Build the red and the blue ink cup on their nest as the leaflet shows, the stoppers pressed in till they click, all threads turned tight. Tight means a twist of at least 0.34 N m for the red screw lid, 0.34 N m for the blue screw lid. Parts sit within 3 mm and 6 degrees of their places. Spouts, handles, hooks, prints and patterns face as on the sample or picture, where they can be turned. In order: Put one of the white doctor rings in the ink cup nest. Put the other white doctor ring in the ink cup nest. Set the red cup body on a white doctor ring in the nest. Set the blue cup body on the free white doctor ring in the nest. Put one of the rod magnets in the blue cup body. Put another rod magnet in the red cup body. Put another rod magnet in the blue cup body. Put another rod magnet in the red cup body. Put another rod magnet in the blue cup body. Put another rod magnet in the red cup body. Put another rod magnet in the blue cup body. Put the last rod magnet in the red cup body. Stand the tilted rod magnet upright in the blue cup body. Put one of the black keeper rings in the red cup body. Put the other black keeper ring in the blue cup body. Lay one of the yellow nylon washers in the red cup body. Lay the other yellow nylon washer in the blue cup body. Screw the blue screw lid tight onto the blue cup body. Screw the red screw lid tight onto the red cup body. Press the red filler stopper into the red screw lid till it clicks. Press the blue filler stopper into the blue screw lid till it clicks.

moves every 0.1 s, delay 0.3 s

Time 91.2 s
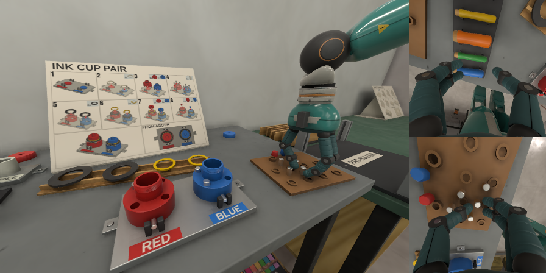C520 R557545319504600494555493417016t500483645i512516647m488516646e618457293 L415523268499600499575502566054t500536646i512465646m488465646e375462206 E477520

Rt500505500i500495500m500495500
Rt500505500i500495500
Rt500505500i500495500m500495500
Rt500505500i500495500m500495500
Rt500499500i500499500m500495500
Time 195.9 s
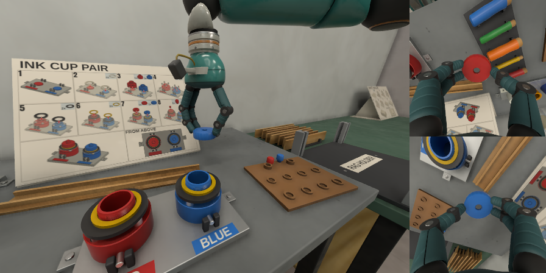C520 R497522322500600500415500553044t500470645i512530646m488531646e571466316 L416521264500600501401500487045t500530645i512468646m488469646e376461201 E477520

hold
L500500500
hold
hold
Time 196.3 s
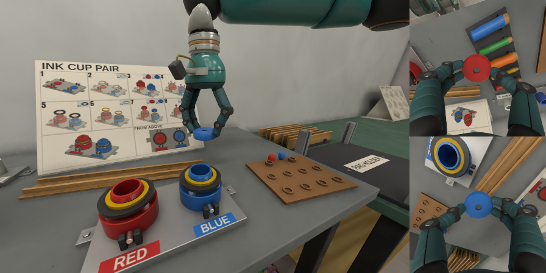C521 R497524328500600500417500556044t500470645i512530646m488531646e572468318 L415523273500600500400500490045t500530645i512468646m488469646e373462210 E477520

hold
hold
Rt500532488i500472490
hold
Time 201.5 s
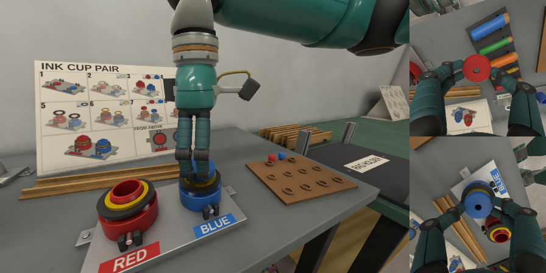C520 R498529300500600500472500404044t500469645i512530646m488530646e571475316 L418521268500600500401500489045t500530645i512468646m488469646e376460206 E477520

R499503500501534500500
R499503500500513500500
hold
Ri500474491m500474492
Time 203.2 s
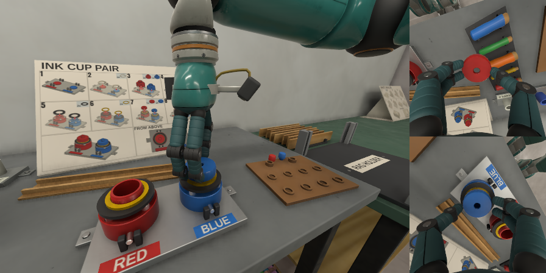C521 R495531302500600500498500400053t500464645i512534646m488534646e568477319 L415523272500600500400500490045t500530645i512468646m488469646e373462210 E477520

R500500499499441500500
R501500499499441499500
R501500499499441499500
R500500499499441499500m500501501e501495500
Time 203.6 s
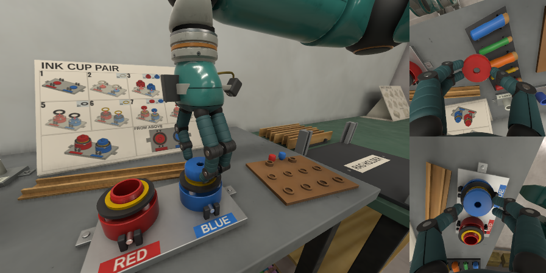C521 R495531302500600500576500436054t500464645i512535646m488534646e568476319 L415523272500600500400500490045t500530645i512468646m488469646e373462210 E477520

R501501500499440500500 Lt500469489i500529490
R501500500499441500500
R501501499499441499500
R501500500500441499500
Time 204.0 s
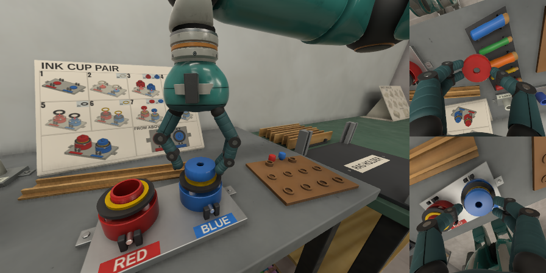C521 R495531302500600500598500520055t500464645i512536647m488535647e569475318 L415523272500600500400500490045t500530645i512468646m488469646e373462210 E477520

R501500500499441499500
R501500501499441499500i500499500
R501500501499441500500
R501500501499441500500e502496500
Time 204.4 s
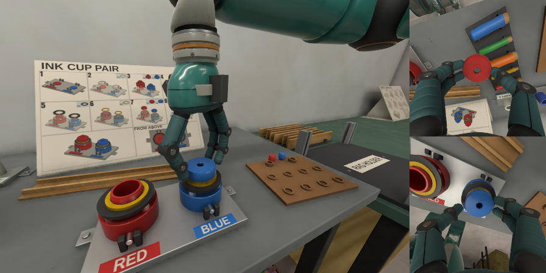C521 R496531301500600500546500589055t500464645i512536647m488536647e569475318 L415523272500600500400500490045t500531645i512469646m488469646e373462210 E477520

R500500501499441499500
R500500501499441499500
R500500500499441499500
R500500501499441499500
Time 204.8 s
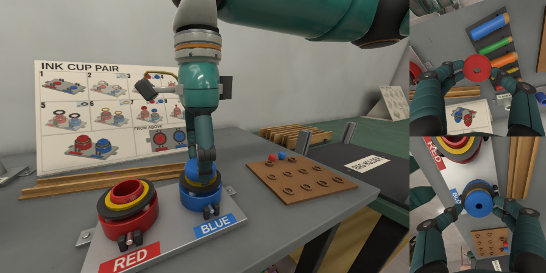C521 R496531302500600500460500592055t500464645i512535647m488536647e569474319 L415523272500600500400500490045t500531645i512469646m488469646e373462210 E477520

R499500501499441499500
R499500501499445500500
R500500500500466500500
R500500500500488500500
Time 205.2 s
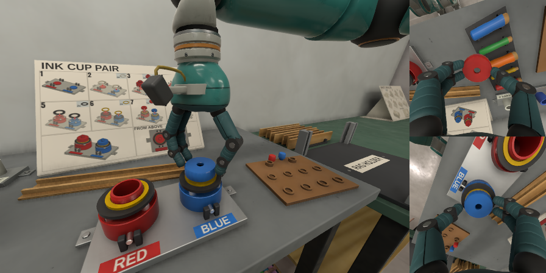C521 R496531302500600500404500527055t500464645i512535647m488536647e569473319 L415523272500600500400500490045t500531645i512469646m488469646e373462210 E477520

hold
hold
Rt500504500i500496500m500495500
R500501500500501500500t500505500i500495500
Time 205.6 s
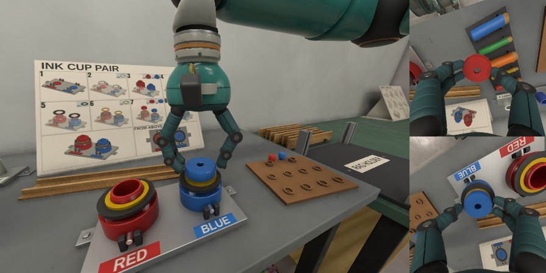C521 R496531303500600500400500496055t500464645i512535647m488536647e569473319 L415523272500600500400500490045t500531645i512469646m488469646e373462210 E477520

Rt500505500i500495500m500495500
R500500500t500499500i500495500m500494500
Rt500506499i500495499m500495499
R500501500500504500500t500519495i500486497m500486497 Li500527491
R501503499500524500500t500532489i500478493m500478493e500498500
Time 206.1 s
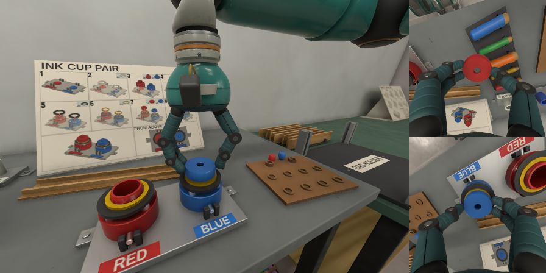C521 R496531303500600500400500497048t500466646i512532647m488531647e569474319 L415523272500600500400500490045t500531645i512469646m488469646e373462210 E477520

R501505499501546500500t500535486i500475492m500475492
R500505499501557501500i500474491m500474491
R500504499501559501500i500474492
R500504499500560501500
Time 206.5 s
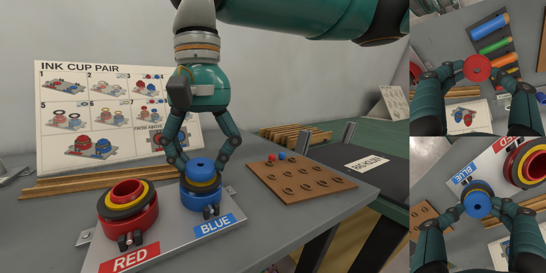C521 R496531302500600500405500532044t500468645i512530646m488530647e569473319 L415523272500600500400500490045t500531645i512469646m488469646e373462210 E477520

R500504498500560501500
R500504498500560500500
R500504498500559500500
R500504498501559501500
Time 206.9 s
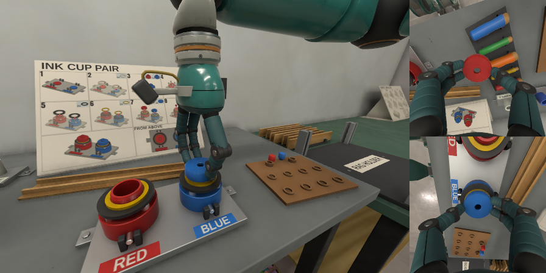C521 R496531302500600500465500594044t500469644i512530646m488530647e570474319 L415523272500600500400500490045t500531645i512469646m488469646e373462210 E477520

R499504498501560501500
R499504498500560500500e498502500
R499504498500559500500e498501500
R499504498501560501500t500531489i500472491m500471491
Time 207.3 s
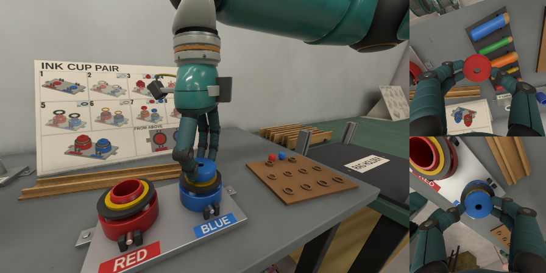C521 R496531302500600501541500591044t500470644i512531647m488531647e569475318 L415523272500600500400500490045t500531645i512469646m488469646e373462210 E477520

R499504499501560501500
R499504499500559501500
R499504498500560501500
R499504498500560501500
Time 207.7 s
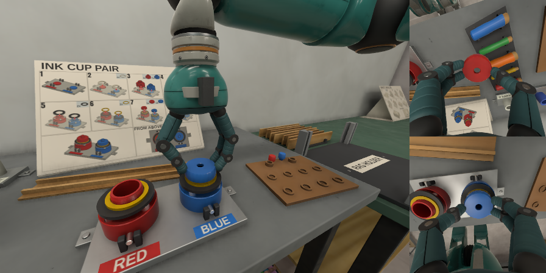C521 R495532302500600501599500515044t500470644i512531647m488531647e569476318 L415523272500600500400500490045t500531645i512469646m488469646e373462210 E477520

R499504499500559501500
R498504499501559501500
R498504499501560501500
R499504499500560501500e499503500
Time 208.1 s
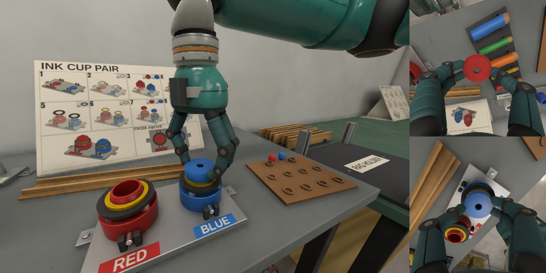C520 R498529300500600500574500433044t500469644i512531646m488530646e571476316 L418521268500600500401500489045t500531645i512469646m488469646e376460206 E477520

R499504499500560501500
R499504500501560501500t500533488m500474492
R499504500501559501500
R499504499501559501500
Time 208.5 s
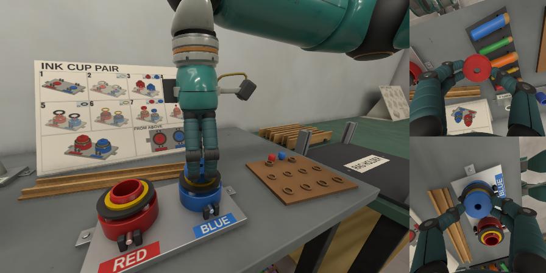C520 R498529300500600500494500400044t500469645i512530646m488530646e571476316 L418521268500600500401500489045t500531645i512469646m488469646e376460206 E477520

R499504499501556500500
R499504500500535500500
R499504500500513500500
hold
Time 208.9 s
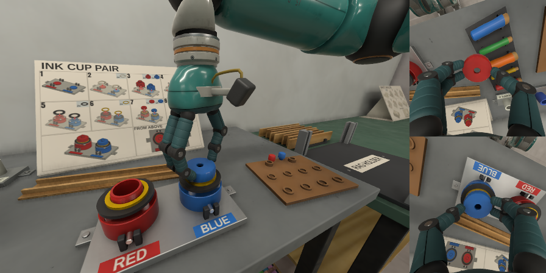C520 R498529300500600500420500440044t500468645i512530646m488529646e571478316 L418520268500600500401500489045t500531645i512469646m488469646e376460206 E477520

hold
R500502500500499500500t500526492i500480495m500480495
R500500500500498500500t500509498i500493499m500493499
R500500500t500499500i500501500m500501500
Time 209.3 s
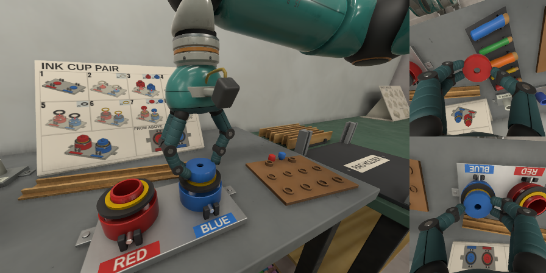C521 R496532303500600500413500450044t500468645i512530646m488529646e569481318 L415523272500600500400500490045t500531645i512469646m488469646e373462210 E477520

R500500500500495500500t500498500i500502500m500502500
R499500500500476500500t500497500i500503500m500503500
R499500500499455500500
R498500500499444499500t500498500m500502500
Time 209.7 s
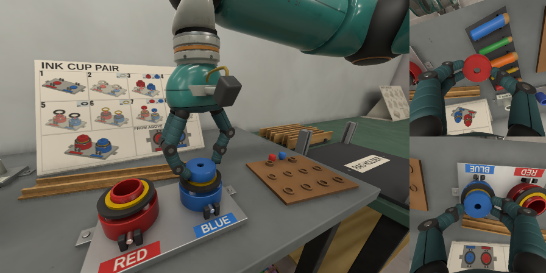C521 R496531303500600500415500447048t500466645i512532646m488531647e569480318 L415523272500600500400500490045t500531645i512469646m488469646e373462210 E477520

R499500500499442499500
R499501499499441499500i500501500m500502500e499494501
R500501499499441499500i500502500
R500500499499441499500
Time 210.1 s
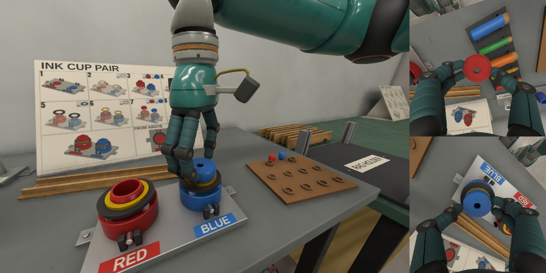C521 R495531303500600500476500403052t500464645i512533646m488533647e568480318 L415523272500600500400500490045t500531645i512469646m488469646e373462210 E477520

R500500499499440499500m500501500
R500500499499440499500
R500500499499441500500
R500501499499442500500
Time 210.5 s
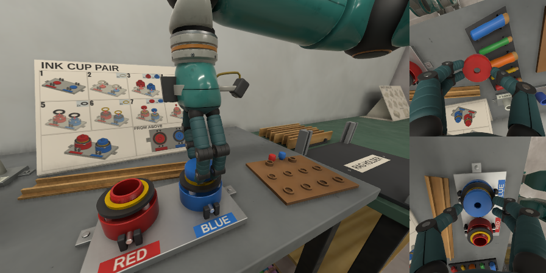C521 R495531302500600500561500420054t500464645i512535646m488535647e568478319 L415522272500600500400500490045t500531645i512469646m488469646e373462210 E477520

R501501499499441499500
R501500499499440499500
R501500499499441499500
R501500500499442500500e502495500
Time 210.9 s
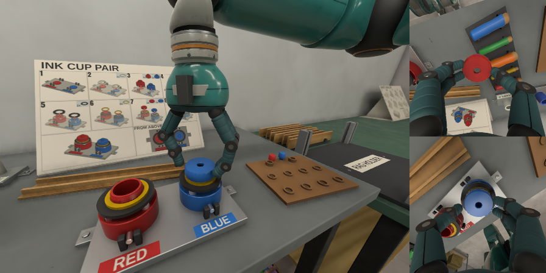C521 R495531302500600500600500497054t500464645i512535646m488535647e568477319 L415523272500600500400500490045t500531645i512469646m488469646e373462210 E477520

R501500500499441500500
R501500501499441499500
R501500501499441499500
R500500501499441499500
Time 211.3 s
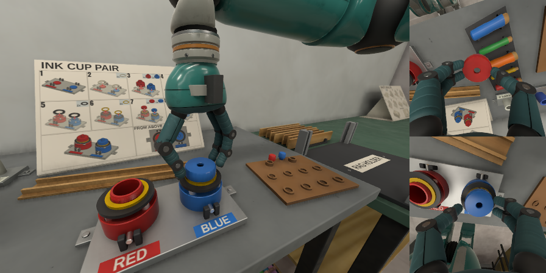C521 R496531301500600500565500576055t500464645i512536646m488535647e569475319 L415523272500600500400500490045t500531645i512469646m488469646e373462210 E477520

R501500501499441500500
R501500501499441500500
R500500501499441499500e501496500
R500500501499440499500
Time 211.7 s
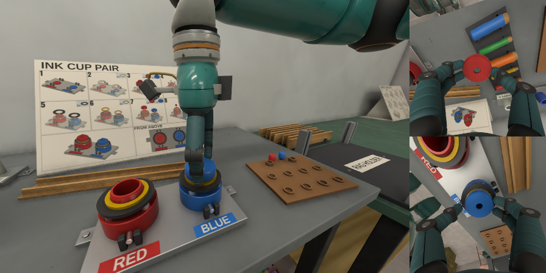C521 R496531302500600500482500598055t500464645i512536646m488535647e569475319 L415523272500600500400500490045t500531645i512469646m488469646e373462210 E477520

R499500501499441499500
R500501500499441499500
R500500500499445500500
R500500500500466500500
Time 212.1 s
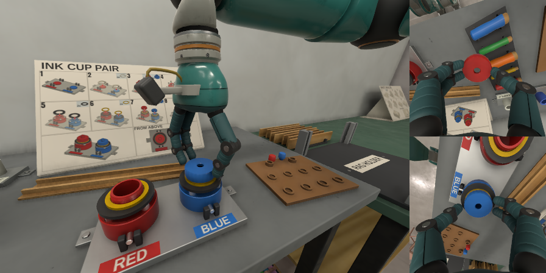C521 R496531302500600500412500547055t500464645i512536646m488535647e569474319 L415523272500600500400500490045t500531645i512469646m488469646e373462210 E477520

R500501500500488500500
hold
hold
Rt500504500i500496500m500496500
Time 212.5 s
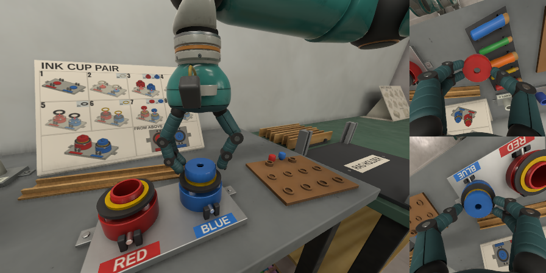C521 R496531302500600500400500496055t500464645i512536646m488535647e570474319 L415523272500600500400500490045t500531645i512469646m488469646e373462210 E477520

R500500500500501500500i500495500m500495500
Rt500504500i500495500m500495500
Rt500499500i500495500m500499500
Rt500506499i500496499m500495499
R500500500500504500500t500520495i500487497m500486497
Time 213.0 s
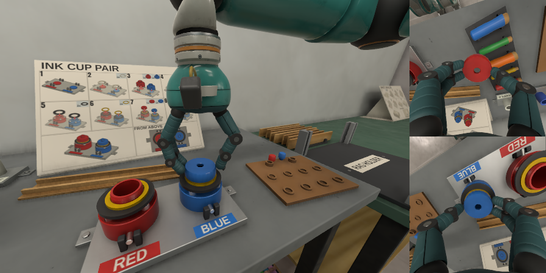C521 R496531302500600500400500497049t500466645i512532647m488532647e570474319 L415523272500600500400500490045t500531645i512469646m488469646e373462210 E477520

R500502500500523500500t500532489i500478493m500477493
R500505500501544500500t500533488i500476493m500475493
R500505499501554501500t500533488i500475493m500473492e500501500
R500504499501556501500
R501504499500556501500t500532488
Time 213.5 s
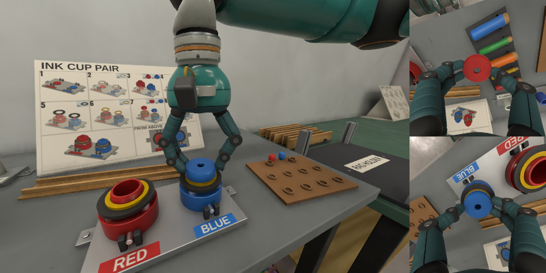C521 R496532302500600500402500521045t500468645i512530646m488531646e569475319 L415523272500600500400500490045t500531645i512469646m488469646e373462210 E477520

R501504499500556501500
R501504499501557500500
R500504499501557500500
R500504499501557501500
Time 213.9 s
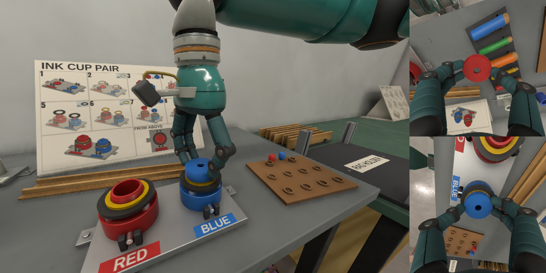C521 R496532302500600500449500586044t500469644i512530646m488531646e570475319 L415523272500600500400500490045t500531645i512469646m488469646e373462210 E477520

R500504498500556501500
R500504498500556500500
R500504498500557500500i500474492m500471491
R500504498501557501500
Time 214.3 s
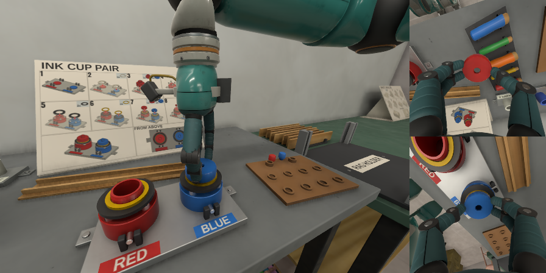C521 R495532302500600501532500595044t500470644i512531646m488532646e569477319 L415523272500600500400500490045t500531645i512469646m488469646e373462210 E477520

R500504497501557501500
R499504497500556500500e498502500
R499504497500556500500
R499504498500556501500
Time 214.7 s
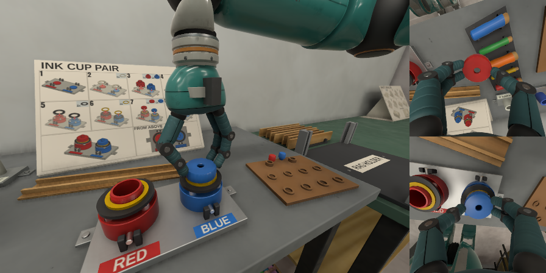C521 R495532302500600501592500539044t500470644i512531646m488532647e569478318 L415523272500600500400500490045t500531645i512469646m488469646e373462210 E477520

R499505498500556501500
R498505498501556501500
R498504498501556501500
R498504498500553501500
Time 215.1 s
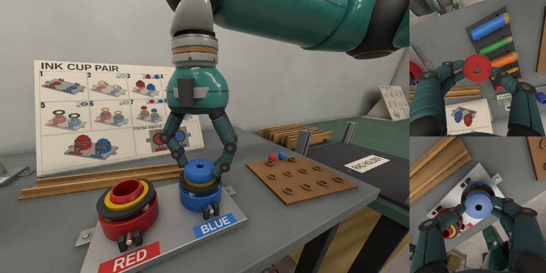C520 R498530300500600500591500458045t500470644i512531646m488532646e571476316 L418521268500600500401500489045t500531645i512469646m488469646e376460206 E477520

R498505499500549501500
R498505499500544501500
R499505499500541501500
R499505499500541500500
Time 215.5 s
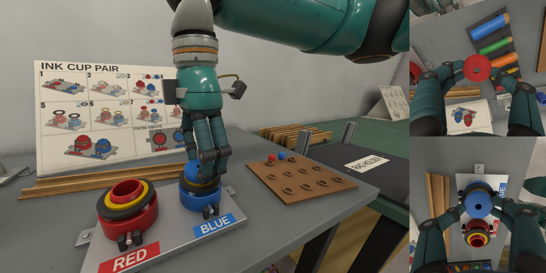C520 R498530300500600500532500405044t500469644i512531646m488531646e571478316 L418521268500600500401500489045t500531645i512469646m488469646e376460206 E477520

R498505499500541500500
R498505499500540501500
R499505499500540501500
R499505499500540501500m500474492
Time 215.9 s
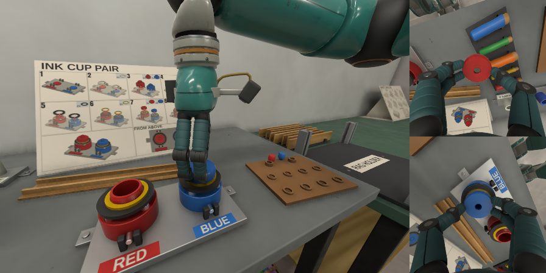C520 R498530300500600500470500405044t500469644i512531646m488530646e571479316 L418521268500600500401500489045t500531645i512469646m488469646e376460206 E477520

R499505499500538500500
R499505500500524500500
hold
hold
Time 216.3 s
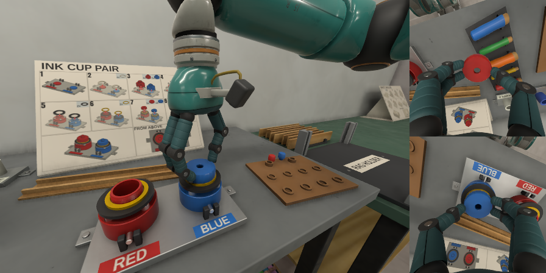C520 R498530300500600500422500438044t500469644i512530646m488530646e571481316 L418521268500600500401500489045t500531645i512469646m488469646e376460206 E477520

hold
R499502500499499501500t500516496i500487497m500486497
R500500500500498501500t500499500i500499500m500499500
R501500500t500498500i500501500m500502500
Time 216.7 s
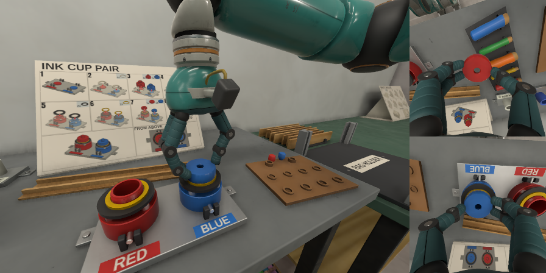C521 R496532303501600500413501450044t500469644i512530646m488530646e568483318 L415523272500600500400500490045t500531645i512469646m488469646e373462210 E477520

R500500500499495500500t500497500i500503500m500503500
R499501500499476500500t500498500m500503500e500495501
R498501500499455500500i500502500
R498501499499445499500
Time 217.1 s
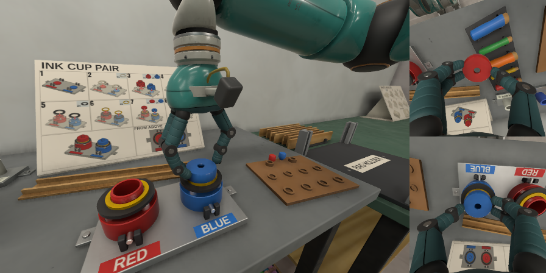C521 R496531303500600500415501447049t500467644i512532646m488532647e569483318 L415523272500600500400500490045t500531645i512469646m488469646e373462210 E477520

R498501499499442499500
R499500499499441499500
R499500500499440500500
R499500500499441500500
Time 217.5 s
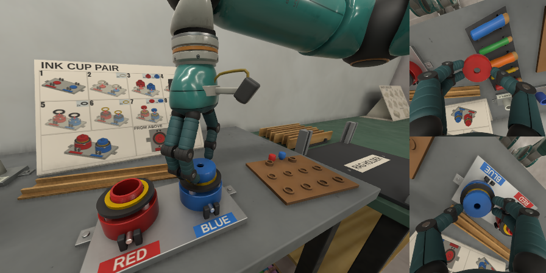C521 R495532302500600500475500403052t500465644i512534646m488534647e568481318 L415522272500600500400500490045t500531645i512469646m488469646e373462210 E477520

R500501499499441499500i500501500m500501500
R501501499499441499500t500500501
R501501499499441499500
R501500499499441499500t500499501
